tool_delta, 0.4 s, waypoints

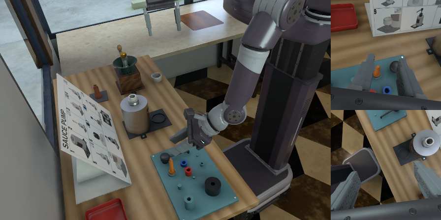R -32 366 865, 9 93 -36, -99 5 -13, 94. L -19 607 527, -77 63 2, 3 0 100, 40. Base. Camera 743, -5 65 76, 100 8 0

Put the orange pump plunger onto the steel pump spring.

R500500500 L493489498502500499500 B500500500
